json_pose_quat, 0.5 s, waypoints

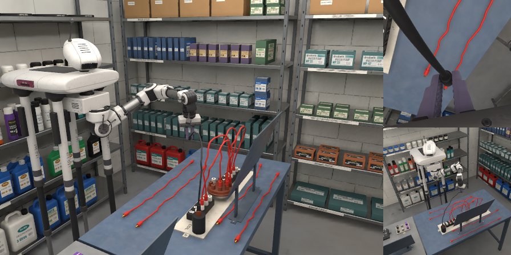R 716 162 261, -8 15 -99, -79 -62 -3, 15. Base. Camera 1472 -1234 835, -45 84 -31, 88 47 -1
{"arm": {"position": [0.716, 0.162, 0.261], "rotation": [0.048, -0.896, 0.435, 0.068], "gripper": 0.015}, "base": [0.000, 0.000, 0.000]}

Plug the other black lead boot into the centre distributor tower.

{"arm": {"position": [0.715, 0.132, 0.290], "rotation": [-0.014, -0.936, 0.342, -0.078], "gripper": 0.000}}
